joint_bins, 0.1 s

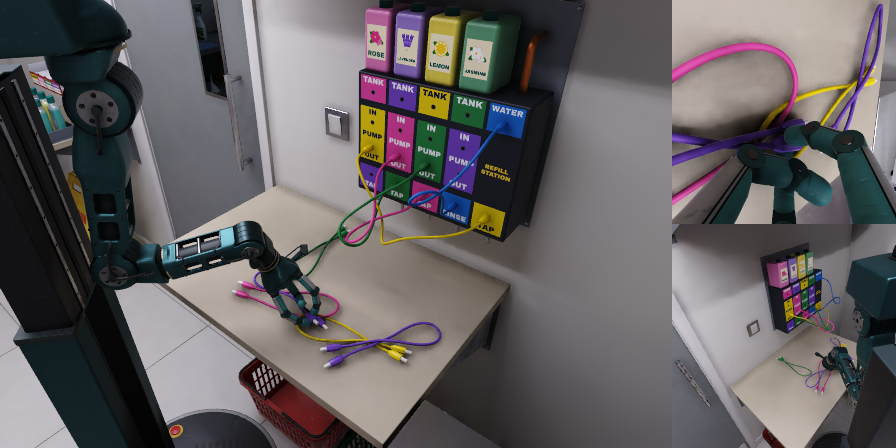R joints -1 -18 119 16 -78 72, 390 -21 926, 52 -38 -77, 3 -89 46, 23, tips 0 30 106, 8 5 148, -18 10 154. Torso joints 823. Base. Camera 338 -815 1713, 12 82 -56, 99 -16 -2

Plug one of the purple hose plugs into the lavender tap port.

101 131 132 112 120 140 14 128 128 128 128 128 128 128 128 128 128 128 128 128
